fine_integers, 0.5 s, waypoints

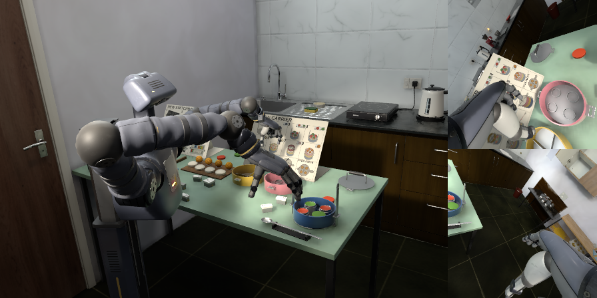R 462 -270 323, 0 0 -100, 100 0 0, 96, tips 15 -12 123, 21 106 124, 4 106 125, -13 107 122, -28 104 102. L 471 467 212, -7 15 -99, -94 -35 1, 43, tips 15 -7 124, 15 -86 125, 6 -43 74, -10 -40 66, -21 -39 60. Base. Camera 440 -1147 764, -11 94 -33, 99 9 -7
46231,-27007,32343,-22203,-22213,2,9600,1495,-1204,12306,2111,10566,12424,395,10633,12532,-1254,10669,12163,-2815,10436,10223,47082,46669,21236,-25081,17386,2187,4250,1501,-697,12440,1527,-8585,12548,641,-4309,7369,-1001,-4029,6603,-2110,-3886,5960,0,0,0

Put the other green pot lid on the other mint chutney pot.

46242,-27025,32341,-22213,-22220,0,9600,1492,-1200,12307,2112,10562,12425,393,10631,12533,-1256,10666,12164,-2816,10434,10224,39191,64429,21304,-25209,16234,3252,4197,1497,-708,12442,1530,-8604,12548,643,-4317,7312,-1004,-4026,6601,-2151,-3899,5905,-29,0,-1
